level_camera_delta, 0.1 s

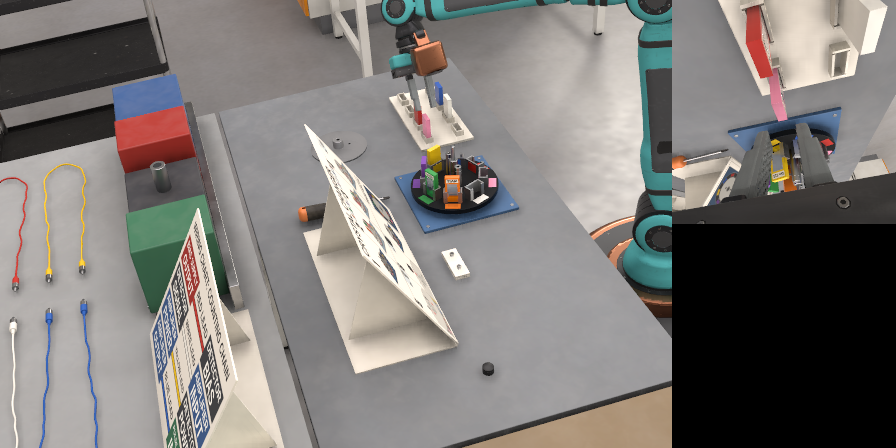R 77 1078 1765, 13 84 -53, 97 1 25, 25. Camera 2041, -7 62 78, 99 12 0

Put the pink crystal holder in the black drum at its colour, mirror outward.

R500505501500500500500
